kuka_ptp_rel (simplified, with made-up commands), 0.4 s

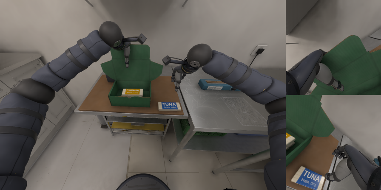R joints 87 50 -68 113 61 -94 64, 547 -210 942, 0 0 -100, 99 -12 0, 68, tips 15 5 124, 21 88 125, 4 88 125, -12 89 121, -27 89 109. L joints 91 21 -64 90 41 -82 53, 672 43 1049, 38 -4 -93, -92 11 -38, 96, tips 15 12 123, 21 -106 124, 4 -106 125, -13 -107 122, -28 -104 102. Torso joints 541. Base. Head -3 43. Camera 132 -5 1258, 73 -4 -68, -6 -100 0

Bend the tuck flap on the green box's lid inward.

R: PTP_REL {A1 -0.09, A2 -0.23, A3 -0.12, A4 -0.62, A5 -0.08, A6 0.23, A7 -0.32}
R: GRIP(68.2)
L: PTP_REL {A1 -7.84, A2 6.03, A3 -3.53, A4 15.52, A5 -21.13, A6 4.71, A7 11.76}
